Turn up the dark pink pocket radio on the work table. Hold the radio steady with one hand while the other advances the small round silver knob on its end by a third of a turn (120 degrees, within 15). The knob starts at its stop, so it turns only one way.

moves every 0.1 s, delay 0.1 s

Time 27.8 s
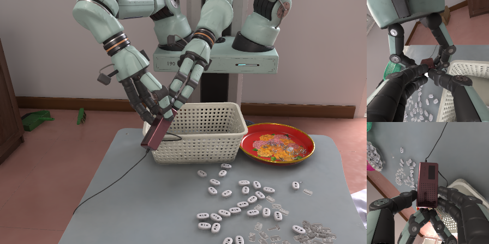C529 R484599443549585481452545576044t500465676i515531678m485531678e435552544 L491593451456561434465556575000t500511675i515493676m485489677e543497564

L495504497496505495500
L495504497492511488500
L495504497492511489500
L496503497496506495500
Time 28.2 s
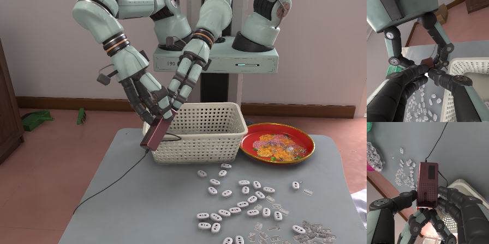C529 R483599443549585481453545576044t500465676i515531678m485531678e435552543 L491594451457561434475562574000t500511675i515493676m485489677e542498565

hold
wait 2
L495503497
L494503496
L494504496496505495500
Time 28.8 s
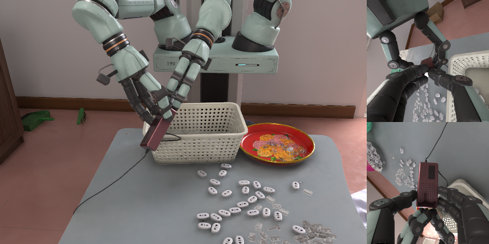C529 R483599443549585481453545576044t500465676i515531678m485531678e435552543 L491594451457561434481566573000t500512676i515493676m485490677e541498565

L494504497491512489500
L495504498492511489500
L495503497496506495500
hold
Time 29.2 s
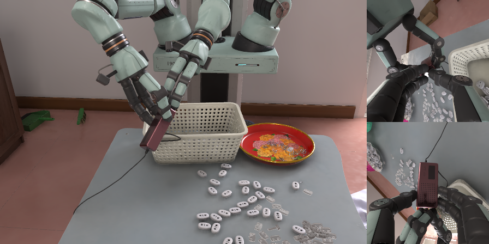C529 R483599443549585481453545576044t500465676i515531678m485531678e435552543 L491594451457561434498573568000t500512676i515493676m485490677e537499567

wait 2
L494504497
hold
L493504497496506495500
L494504497491513488500
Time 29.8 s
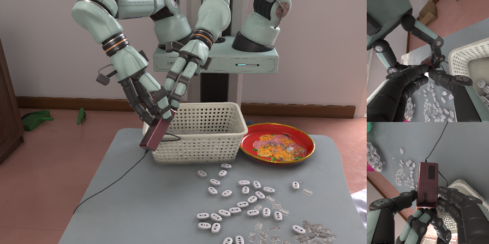C529 R483599443549585481453545576044t500465676i515531678m485531678e435552544 L490594451457561434498573568000t500512676i515493676m485490677e537499567

L494504497492512488500
L494504497496506494500
hold
hold
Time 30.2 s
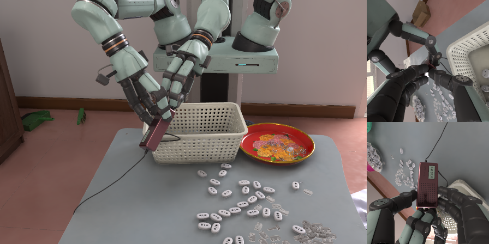C529 R483599443549585481452545576044t500465676i515531678m485531678e435552544 L490594451457561434517578561000t500512676i515493676m485490677e534501569

L500501499
hold
L499501498
L499501498
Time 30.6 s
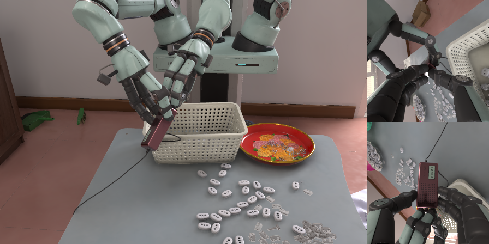C529 R484599443549585481452545576044t500465676i515531678m485531678e435552543 L491594452457561434517578561000t500512676i515493676m485490677e534500569

L501501498
L501500499
L501500499t500499499i500497501m500499500
L500500499t500506501i500491502m500493501
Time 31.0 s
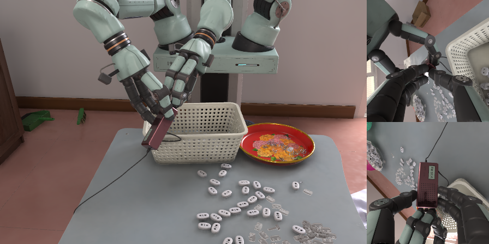C529 R484598443549585481452545576044t500465676i515531678m485531678e435551543 L492594452457561434517578561000t500512676i515493676m485490677e534500569

L500499500t500510501i500487502m500489501
L501498502t500510501i500489501m500489501
L503496505t500509500m500492500
L504494506501498502500t500505500m500497500
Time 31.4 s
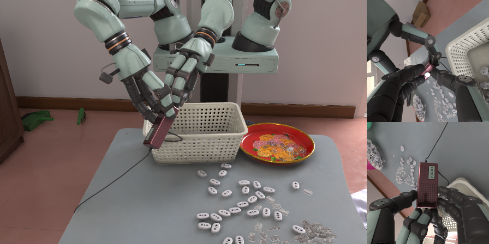C529 R485598444550585481452545575044t500465676i515531678m485531678e435551544 L492593452457561434517578560017t500520677i515481678m485481678e535499570

L503495504509488513500t500501500
L501498501517477526500t500499500
L501500499522471531500m500501500
L500500500523470532500t500499500e527492486
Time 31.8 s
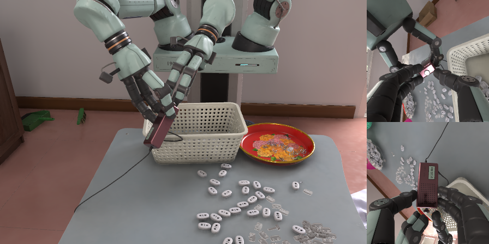C529 R485598444550585481452545575044t500465676i515531678m485531678e435551544 L494592454456561434483567572023t500524676i515479678m485478678e541495568

L500498500522470532500
L501499501521472530500
L501496500513483520500
L503491498
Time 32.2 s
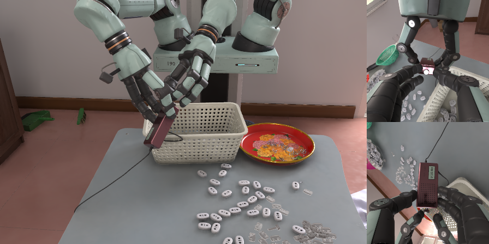C529 R485598444550585481452545575044t500465676i515531678m485531678e435551544 L494592454457561434435529570022t500523676i515479678m485479678e548494565

hold
L500497500500501500500
hold
hold
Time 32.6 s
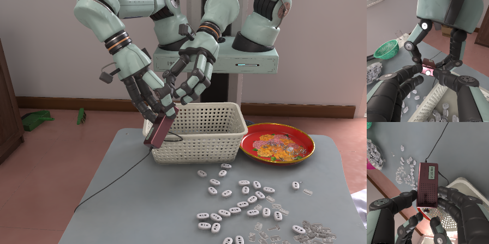C529 R485598444550585481452545575044t500465676i515531678m485531678e435551544 L494589453455560434429522567022t500523676i515479678m485479678e552492564

L497503497t500499500i500501500m500501500
L495505494501499500500t500498500i500502500
L495505495t500499500i500501500
L497502497
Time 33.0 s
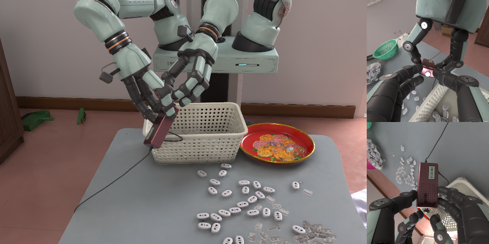C529 R485598444550585481452545575044t500465676i515531678m485531678e435551544 L493591452456561434429521567020t500522676i515480678m485479678e552494562

L499501499
hold
Lt500499500i500502500m500501500
Lt500496500i500505500m500504500
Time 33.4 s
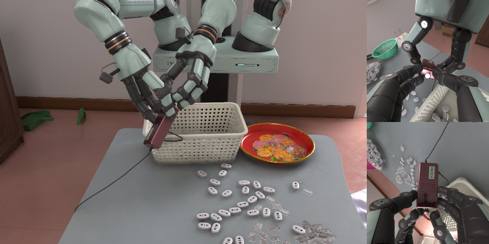C529 R485598444550585481452545575044t500465676i515531678m485531678e435551544 L492591451456561434429521567019t500522676i515480678m485480678e551495562

hold
Lt500496500i500505500m500504500
Lt500496500i500505500m500504500
Lt500496500i500505500m500504500
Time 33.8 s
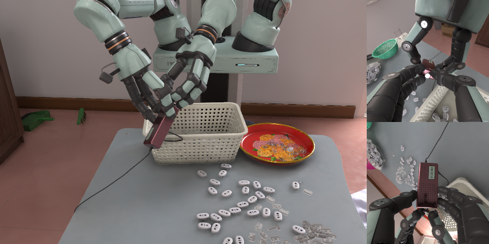C529 R485598444550585481452545575044t500465676i515531678m485531678e435551544 L492591451456561434429521567009t500517676i515486678m485484678e551494562

Lt500496500i500505500m500504500
Lt500496500i500505500m500499500
Lt500499500i500501500m500501500
Lt500498499i500501499m500503499
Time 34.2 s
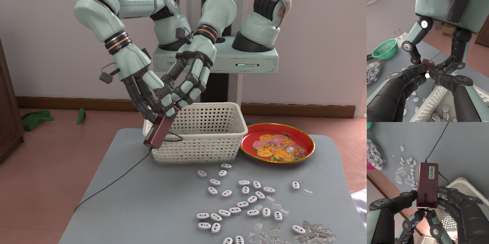C529 R485598444550585481452545575044t500465676i515531678m485531678e435551544 L492591451456561434429521567003t500514677i515491678m485485678e551494562

Lt500497498i500502498m500506498
Lm500505498
Lt500496498i500502499m500505498
Lt500497499
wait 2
L497503498
L495506496
L495506496m500505499
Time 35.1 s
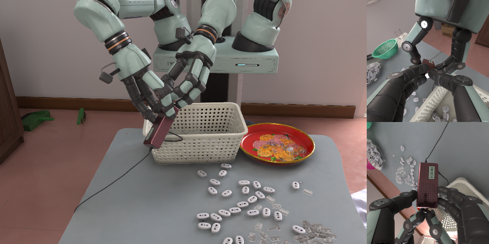C529 R485598444550585481452545575044t500465676i515531678m485531678e435551544 L492591451456561434429521567000t500512676i515494676m485486678e551495561

L496505498499501498500
L497504499494507492500
L496504499490514485500
L496505499487518482500
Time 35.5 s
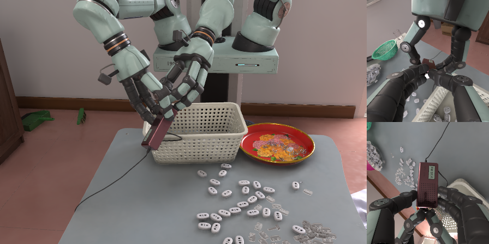C529 R484599443549585481452545576044t500465676i515531678m485531678e435552543 L491593451457561434433527569000t500511675i515494676m485486678e548496562

L496505498486518481500
L496505499486518480500
L496505499487519480500
L497505498488517482500
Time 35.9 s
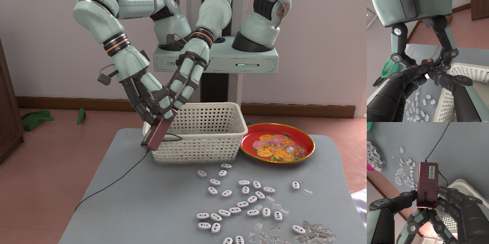C529 R484599443549585481452545576044t500465676i515531678m485531678e435552543 L490593451457561434463555575000t500512675i515494676m485486678e542497565

L497504498492511490500
hold
hold
hold
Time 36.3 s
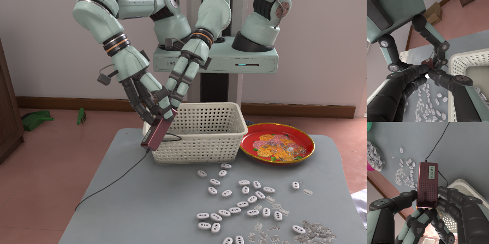C529 R484599443549585481452545576044t500465676i515531678m485531678e435552543 L490594451456561434485568572000t500512675i515494676m485486678e538499567

L497504498497505495500
L497505499492512487500
L497505499488516483500
L497505499487518482500
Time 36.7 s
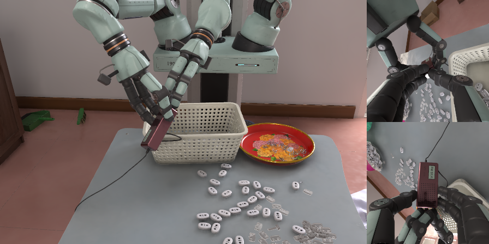C529 R484599443549585481452545576044t500465676i515531678m485531678e435552543 L490594452457562434501573568000t500512675i515494676m485486678e534500569

L497505499487518481500
L498505499487518481500
L498505499487518481500
L498505498487518481500
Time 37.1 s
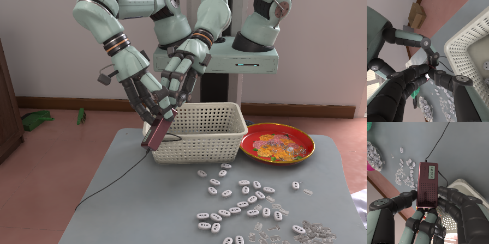C529 R484599443549585481452545576044t500465676i515531678m485531678e435552543 L491594452457561434533579552000t500512675i515494676m485486678e529502572

L498505498487519482500
L498505499489515485500
L498504498494508492500
L497503498
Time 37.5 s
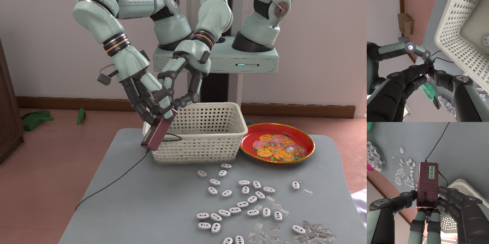C529 R484599443549585481452545576044t500465676i515531678m485531678e435552543 L491595452457561434563573527000t500512675i515494676m485487677e524506574

hold
hold
L499502499
L500500500
L501499500
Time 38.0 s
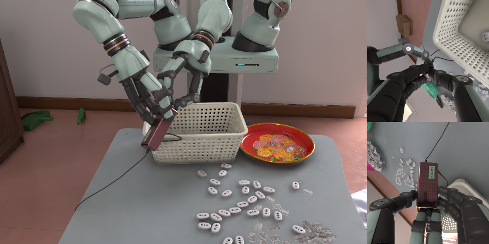C529 R484599443549585481452545576044t500465676i515531678m485531678e435552543 L491595452457561433565572524000t500512675i515494676m485487677e523506575

L502499500t500498500m500504499
L502499500t500499500m500501500
L501499501t500500499m500499500
L502498502t500501500i500499500
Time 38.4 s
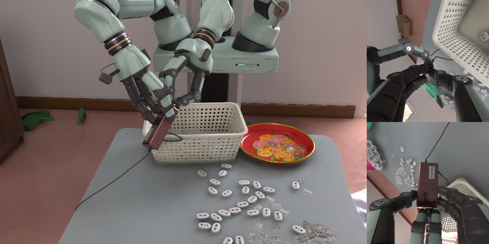C529 R485598444550585481452545575044t500465676i515531678m485531678e435551544 L492594453456561434565572524000t500512676i515494676m485487678e524505575

R500499500 L503496504i500498500m500499500
R497502495499499501500 L505492508t500502500m500499500
R494506490498497504500 L508489512t500504500i500495500m500497500
R493508487497494507500 L513489511t500508500i500489501m500493500
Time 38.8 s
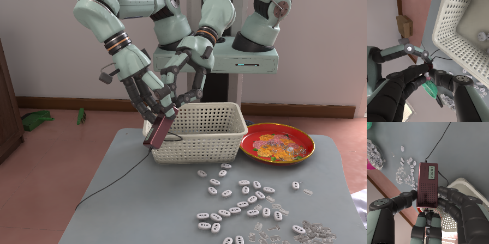C529 R484598443550585481451545575044t500465676i515531678m485531678e436552543 L493592455456561434565572524002t500513676i515492676m485485678e525503577

R494508487496492509500 L518490510t500511501i500485502m500490500
R494509486494491512500 L522489510t500510501i500487501m500491500
R493511485493490513500 L525487512i500492501m500495500
R493512485493489514500 L526487512i500496500
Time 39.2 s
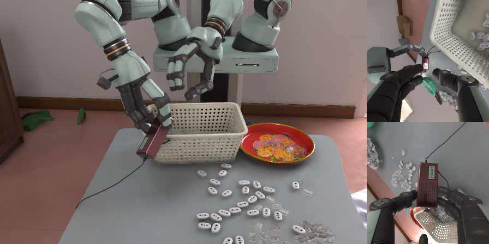C529 R482602437541589481438543566044t500465676i515531678m485531678e447552539 L500587460456561434565573524024t500524676i515479678m485476678e528497581

R494513485494489514500 L526487512
R494514486494489515500 L526487512
R494514486493489515500 L527488512
R494515486493489514500 L523489511
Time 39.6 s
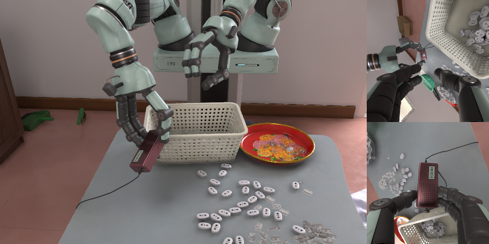C529 R479608431527594478421534551044t500465676i515531678m485531678e462553535 L511582465456561434565573524030t500527677i515475678m485474678e535490585

R495516487493489514500 L517491509
R496517487493488514500 L513494506
R495518488493488514500 L509496504
R496519489493489514500
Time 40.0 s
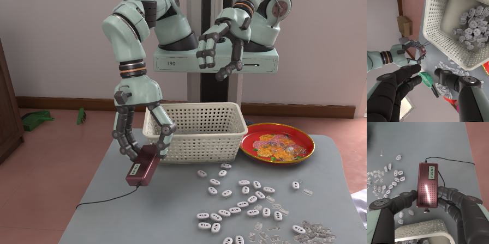C529 R476616425510595471407519531044t500465676i515531678m485531678e465557534 L520578469456561434565572524030t500527677i515475678m485474678e541484588

R497519490493489514500 L502499500
R497522490493489513500
R497526490494490512500
R496529491496494508500
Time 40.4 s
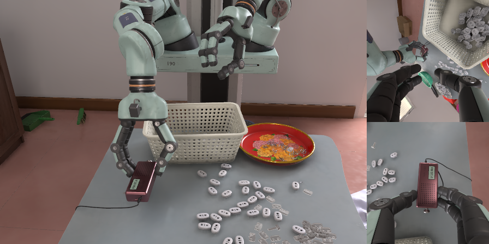C529 R475624421498593464401504516044t500465676i515531678m485531678e461559534 L521577470456561434565572524030t500527677i515475678m485474678e542484588

R497529492
R499524494
R499516496
R500509497
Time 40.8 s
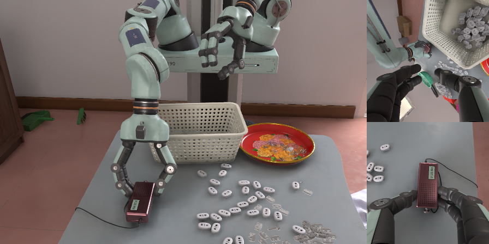C529 R473636418494592461401498510044t500465676i515531678m485531678e466567533 L521577470456561434565572524030t500527677i515475678m485474678e542484588

R500505498
R500502499
hold
hold
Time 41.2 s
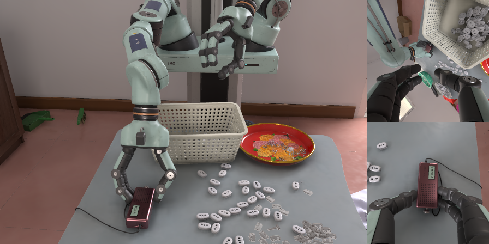C529 R473638417494592460401498510044t500465676i515531678m485531678e469569533 L521577470456561434565572524030t500527677i515475678m485474678e542484588

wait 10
R500500500
hold
hold
hold
R500500500
Rt500516496i500487497m500488497
Rt500499500i500499500m500499500
Ri500501500m500501500
hold
Rt500501500i500501500m500501500
Rt500500499i500501500m500501500
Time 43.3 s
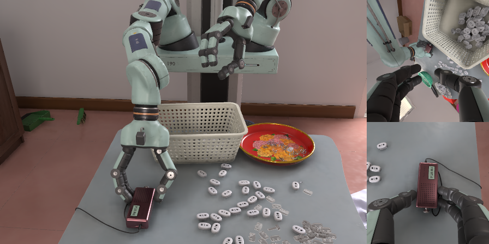C529 R473638417494592460401498510048t500463676i515533678m485533678e469569533 L521577470456561434565572524030t500527677i515475678m485474678e542484588

Rt500496500i500505500m500505500
Rt500493500i500509500m500509500
Ri500507500m500506500
R500500500t500498501i500503500
R500498500t500498500i500502500m500502500
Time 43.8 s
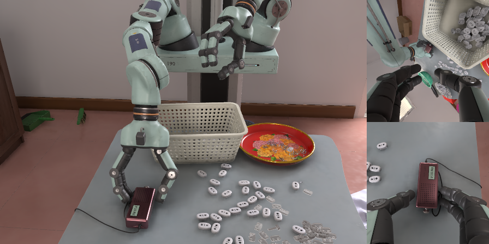C529 R473638417494592460401498510062t500457676i515541678m485540678e469569533 L521577470456561434565572524030t500527677i515475678m485474678e542484588

R500495500t500495500i500505500m500506500
R500488501t500494500i500507500m500507500
R500480503i500506500m500506500
R501471506
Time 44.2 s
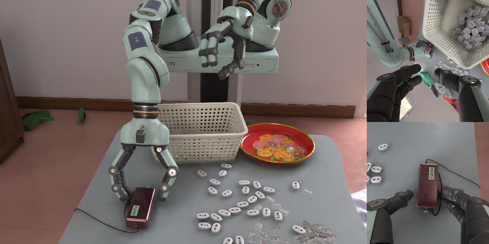C529 R473636417494592460401498511070t500453676i515544678m485545678e468567533 L521577470456561434565572524030t500527677i515475678m485474678e542484588

R502464510
R503460515
R503460519
R503465521
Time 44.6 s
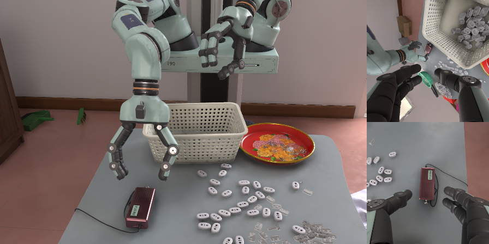C529 R474620422494591460401498511074t500451676i515548678m485548678e453553537 L521577470456561434565572524030t500527677i515475678m485474678e542484588

R503472519
R503479516
R502486512
R502492508
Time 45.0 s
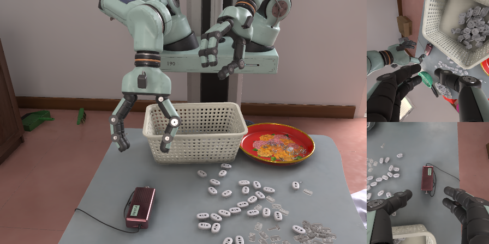C529 R475609429494591460401498511075t500451676i515548678m485548678e446545540 L521577470456561434565572524030t500527677i515475678m485474678e542484588

R501497504
R500499501
hold
hold
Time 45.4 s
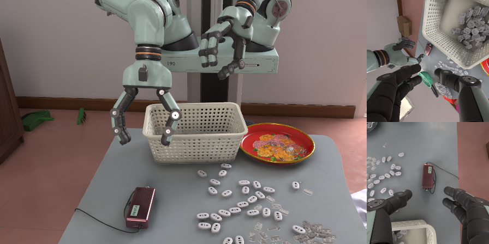C529 R475607431494592460401498511075t500451676i515548678m485548678e445543541 L521577470456561434565572524030t500527677i515475678m485474678e542484588

hold
hold
hold
hold
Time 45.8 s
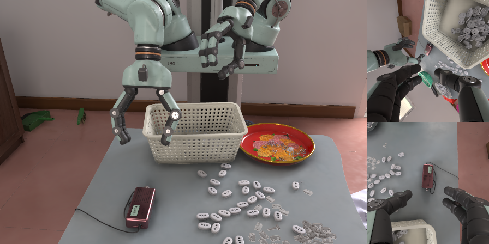C529 R475607431494592460401498510075t500451676i515548678m485548678e445543541 L521577470456561434565572524030t500527677i515475678m485474678e542484588

hold
hold
hold
hold
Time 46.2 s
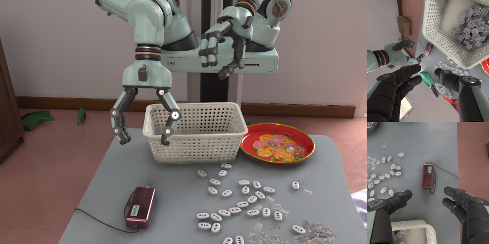C529 R475607431494592460401498510075t500451676i515548678m485548678e445543541 L521577470456561434565572524030t500527677i515475678m485474678e542484588

done
